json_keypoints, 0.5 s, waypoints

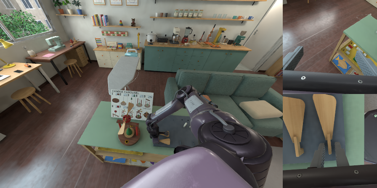R 310 -328 41, -17 -22 -96, -78 62 0, 20. L 240 398 347, 83 -2 -56, 7 -99 13, 110. Base. Head -34 43. Camera 137 -30 873, 60 -42 -69, -56 -83 1
{"right": {"points": [330.5, -302.0, 156.7, 325.2, -340.4, 41.3, 293.8, -315.3, 41.4]}, "left": {"points": [140.5, 399.6, 413.7, 244.5, 333.2, 355.3, 235.7, 461.8, 338.2]}, "base": [0.0, 0.0, 0.000], "head": [-0.596, 0.752]}

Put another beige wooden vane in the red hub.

{"right": {"points": [330.2, -302.6, 156.8, 317.2, -334.5, 41.4, 301.4, -321.9, 41.4]}, "left": {"points": [140.4, 399.2, 413.9, 244.4, 332.9, 355.6, 235.6, 461.5, 338.5]}, "base": [0.0, 0.1, 0.000], "head": [-0.594, 0.753]}
